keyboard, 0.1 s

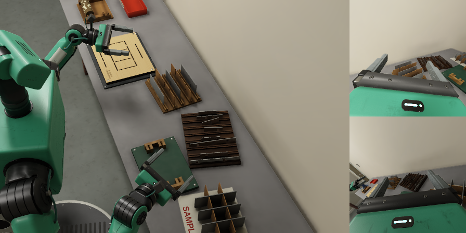R 11 1108 788, 59 10 80, 74 33 -58, 110. L -175 1133 1408, 99 9 -7, -9 18 -98, 110. Base. Camera 1399, 1 75 67, 100 -1 0

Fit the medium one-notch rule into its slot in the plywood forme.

L> d22 f3 s7 q1 j3 x40
